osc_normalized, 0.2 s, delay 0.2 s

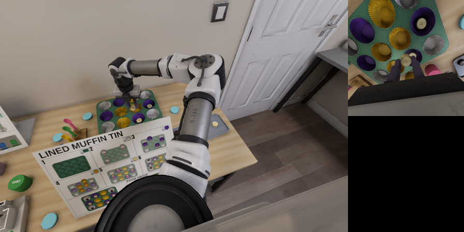R 787 42 104, 0 -1 -100, -26 -96 1, 28. Base. Head -16 52. Camera 242 -21 668, 59 -17 -79, -28 -96 0

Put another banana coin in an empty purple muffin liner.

[0.064, 0.276, -0.015, 0.000, 0.000, 0.000, 0.52, 0.000, 0.000, 0.000, 0.000, 0.000]
